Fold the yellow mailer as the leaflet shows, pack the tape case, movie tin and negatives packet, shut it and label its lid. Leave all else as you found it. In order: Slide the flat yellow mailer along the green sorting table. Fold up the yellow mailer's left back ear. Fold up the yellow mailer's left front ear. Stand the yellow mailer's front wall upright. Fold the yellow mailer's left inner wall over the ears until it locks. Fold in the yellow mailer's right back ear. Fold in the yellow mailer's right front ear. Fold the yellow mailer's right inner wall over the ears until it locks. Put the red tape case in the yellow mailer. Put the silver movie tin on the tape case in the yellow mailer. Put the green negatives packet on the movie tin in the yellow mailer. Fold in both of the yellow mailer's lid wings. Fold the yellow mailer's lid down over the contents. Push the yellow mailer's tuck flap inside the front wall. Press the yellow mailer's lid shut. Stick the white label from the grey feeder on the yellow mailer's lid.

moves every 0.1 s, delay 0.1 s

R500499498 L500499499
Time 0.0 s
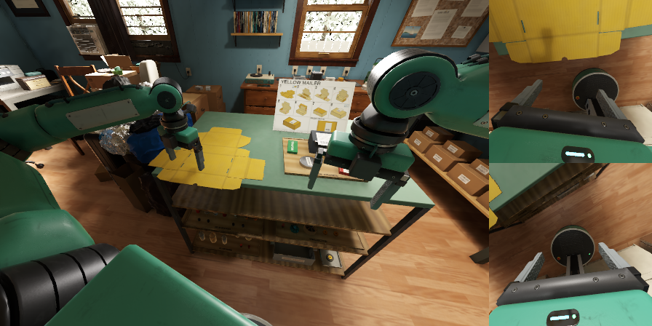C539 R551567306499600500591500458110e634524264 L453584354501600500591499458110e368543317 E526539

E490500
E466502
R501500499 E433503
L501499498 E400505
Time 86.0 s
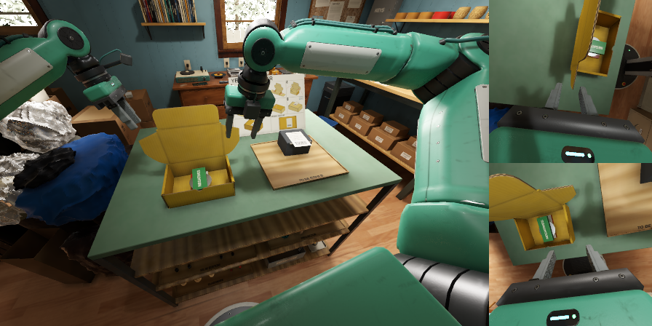C541 R502558349477596514595519524062e606518333 L415560364529595505527496404035e372540278 E480541

R517489500
hold
hold
hold
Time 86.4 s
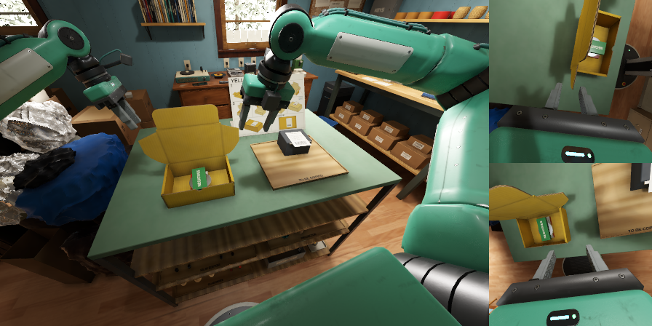C541 R506555350475596514594521525062e611519330 L415560364529595505527496404035e372540278 E480541

R500499499
hold
R499499500501500500500
R497499503502499501500
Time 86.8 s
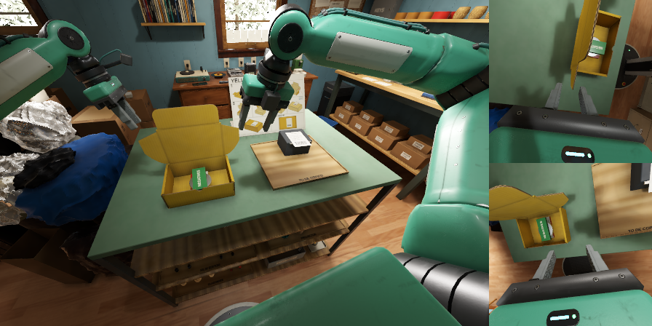C541 R506555350475596515594521525062e611519330 L415560364529595505527496404035e372540278 E480541

R495498506504499502500
R492497511507498504500
R489496515509497505500
R487494519511497506500
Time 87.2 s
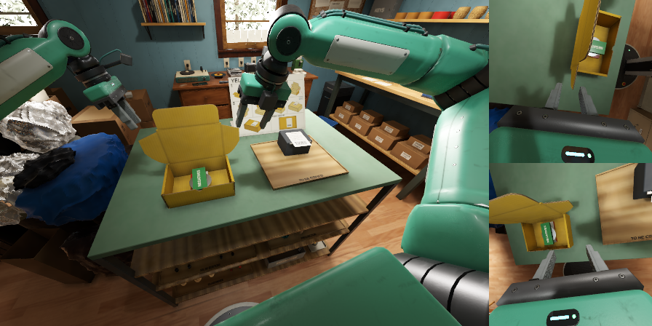C541 R503555355470593522593523530062e611520331 L415560364529595505527496404035e372540278 E480541

R484492522514496507500
R482489525516494507500
R480487527518493507500
R478483529521492508500e496503504
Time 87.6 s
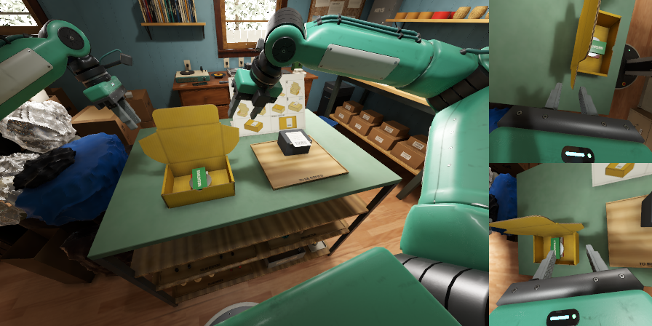C541 R495551365458583538587524542062e609521333 L415560364529595505527496404035e372540278 E480541

R477480529524490509500e497503503
R475475528526489508500
R474471526528488507500
R473468523530486507500
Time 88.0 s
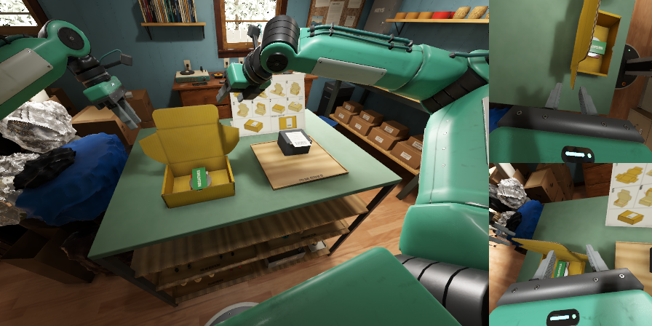C541 R484542377443560556577515562062e608523334 L415560364529595505527496404035e372540278 E480541

R473466518532485506500
R473464511535484505500
R473463503537482503500e495508506
R473465496538481502500e495507505
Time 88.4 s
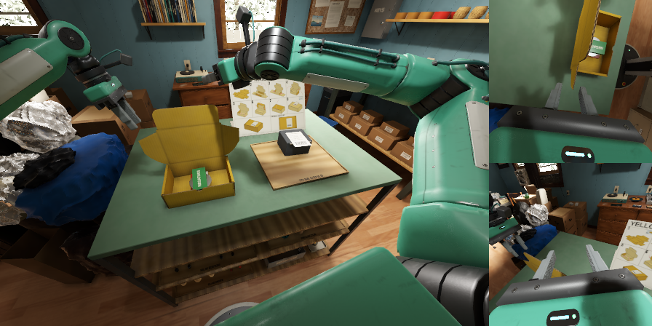C541 R473527382425526561559485579062e606526337 L415561364529595505527496404035e372540278 E480541

R474468488539481500500e494509506
R474474480540480498500e494511507
R476480473541480496500e493512508
R478489467542480495500e494513508
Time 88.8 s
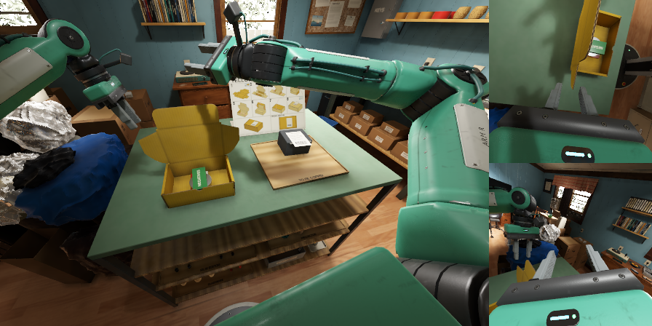C541 R462517375410497543536440571062e604529339 L415560364529595505527496404035e372540278 E480541

R481498463543479493500
R483509460543479491500
R485517459544479489500
R489522461546478487500e492504505
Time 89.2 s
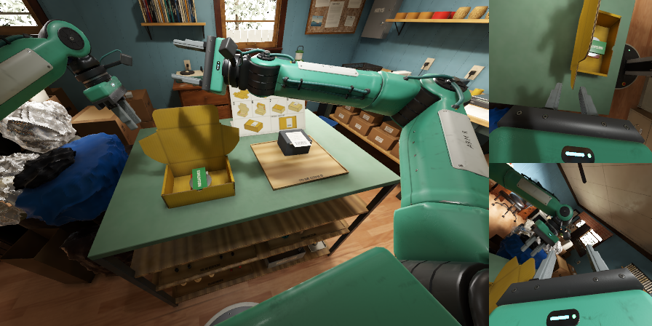C541 R455520360401491508511405528062e602534341 L415561364529595505527496404035e372540278 E480541

R494522467547477485500e491498504
R500524476547478484500e490494503
R505528483545478483500
R511532490542478482500
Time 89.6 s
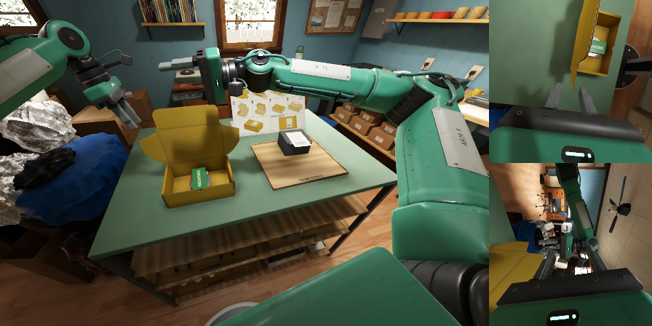C541 R455531349404517478492408462062e599531342 L415560364529595505527496404035e372540278 E480541

R517534497539479482500
R522534504536479481500
R526533510533480480500
R529530514530481480500
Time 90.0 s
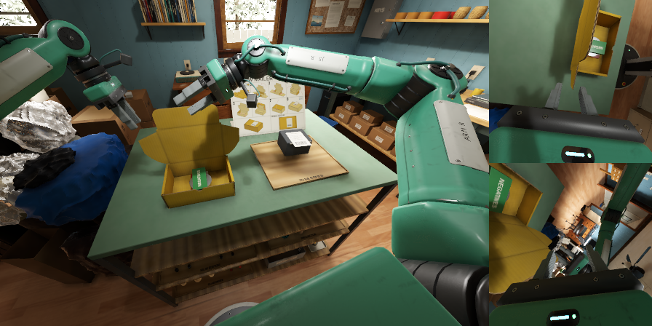C541 R464545351422555470492444418062e596526341 L415560364529595505527496404035e372540278 E480541

R532527517527482479500e491493501
R535522520524483479500
R536517522520484480500
R535512521517486480500
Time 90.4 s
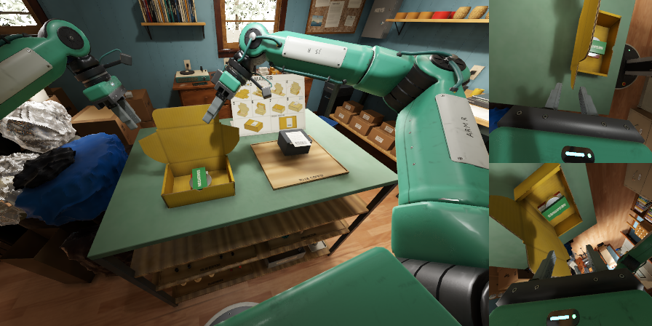C541 R478555360448583478504477403062e594522341 L415560364529595505527496404035e372540278 E480541

R534509519515488481500e492494501
R532505518512490482500e493495501
R529502516509491484500e493496501
R526499514508492486500e493496501
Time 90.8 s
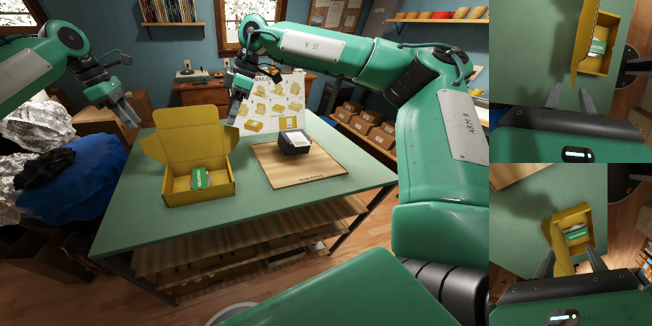C541 R491557369473596488516492402062e592520341 L415560364529595505527496404035e372540278 E480541

R522499511506494488500
R519498509505496490500
R515498506504497492500
R510497503502498495500
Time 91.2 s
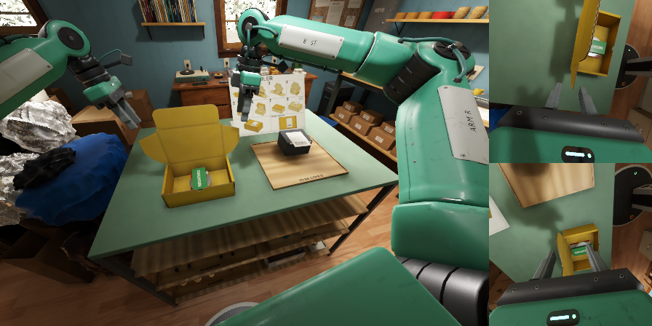C541 R499557373488599494522497403062e591518340 L415560364529595505527496404035e372540278 E480541

R505498501501499497500
hold
hold
hold
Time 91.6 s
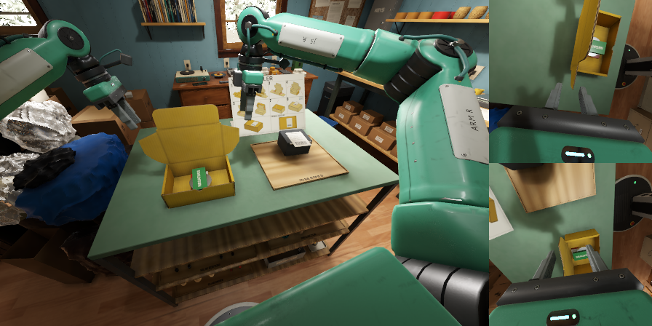C541 R501557374491599495523497403062e591518340 L415560364529595505527496404035e372540278 E480541

R500499499
hold
R499499498
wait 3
R483509509500501500500 L504503493
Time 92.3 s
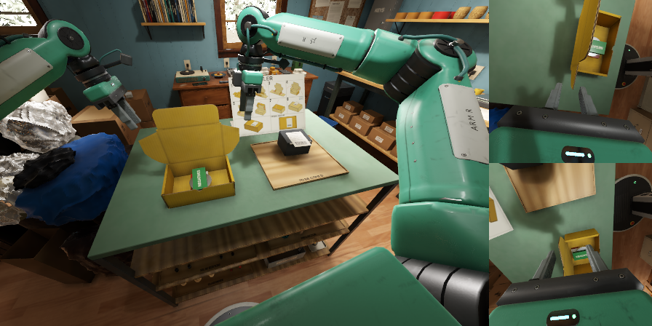C541 R500557374491599495523497403062e591518340 L415560364529595505527496404035e372540278 E480541

R467519517500502500500 L508509489500499501500
R465528515499502500500 L508518490500498500500
R476532509 L508525494
R489535503 L511529497
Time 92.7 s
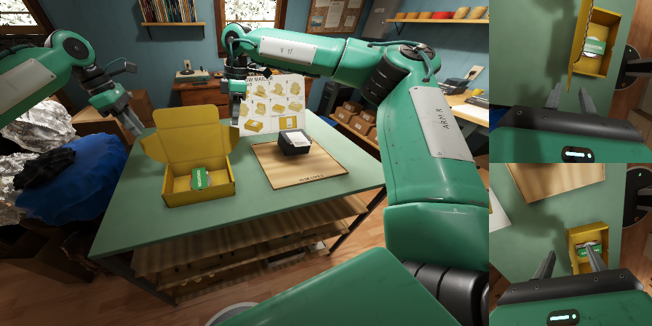C541 R489567379491599494521496402062e580521345 L419567361529596505529496404035e370544276 E480541

R496533498 L513529499
R499521498 L508520499
R499508498 L503508499
hold
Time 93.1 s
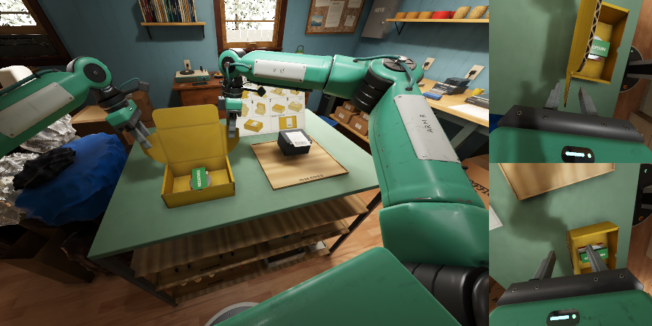C541 R487577379490599494521496402062e579526346 L422576361529596505529496404035e369549276 E480541

hold
hold
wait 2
L501498499
hold
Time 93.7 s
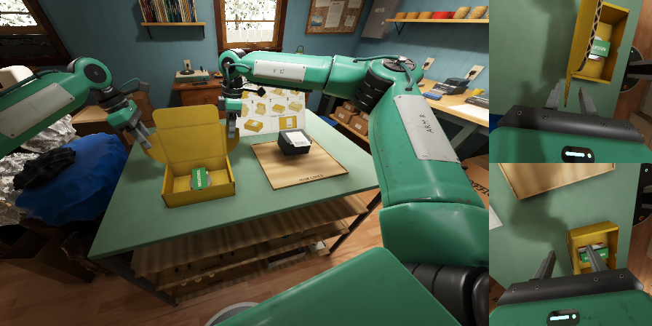C541 R487577379490599494521496402062e579526347 L422576361529596505529496404035e369549276 E480541

L501499499
hold
hold
R501499499500500500460 L501499499500500501465
R501499499500500500460 Le502496501
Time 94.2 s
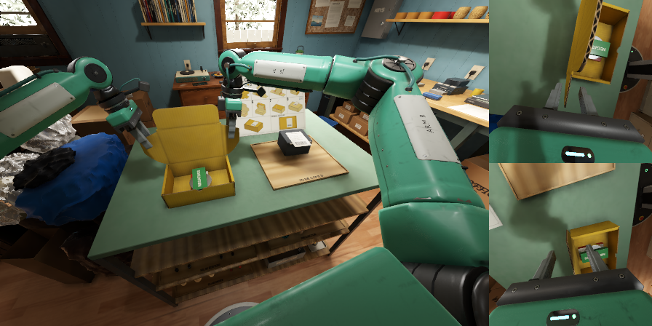C541 R487577379490599494521496402060e579526347 L422576361529596505529496404022e369549277 E480541

R501499499500500500460
R500499499500500500462
hold
hold
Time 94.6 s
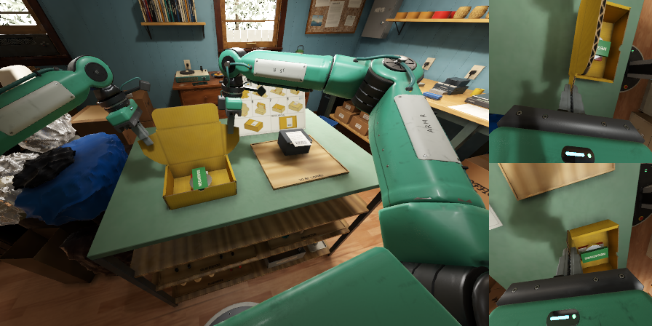C541 R487576379491599494521496402002e579526346 L422576361528596505529497404002e369547277 E480541

hold
hold
R500499497501505500500 L501499497500494500500
R501499495501514500500 L502499495501483500500
R501499492501521500500e502491497 L504498492501474501500
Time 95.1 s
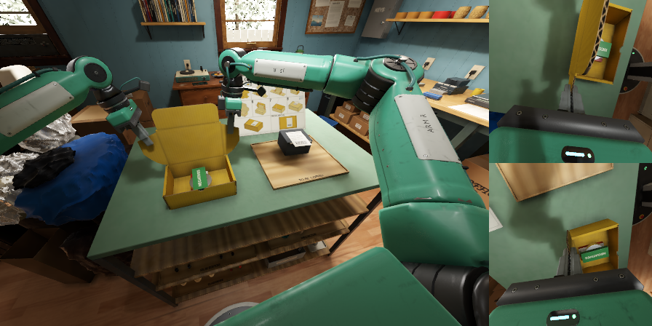C541 R487576378490599495512497401002e580525346 L422576360527596509539497408002e368547275 E480541

R500499491501525500500e501491497 L505499492500472501500
R499499491500527499500e499493498 L505499493500472500500
R498499491500528499500e498493498 L506499494500472500500
R497499492500528499500e496492498 L507499494500472501500
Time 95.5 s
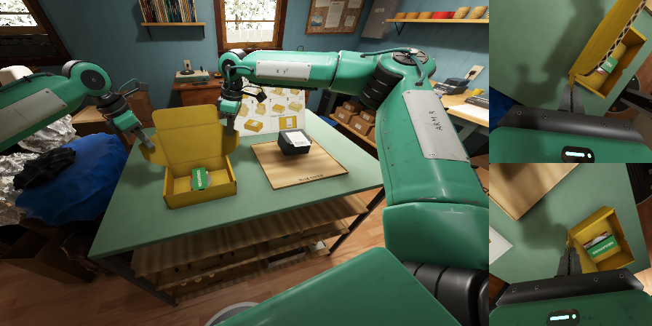C541 R487577375490600500475498403002e581521345 L424576358521596519572498431002e365546271 E480541

R497499491499528499500e494491498 L507499494500472501500
R496498491499529499500e492491498 L508499495499473501500
R495498492499529499500e491491498 L508499496499473501500
R494499492500529500500e490490498 L508499496500473501500
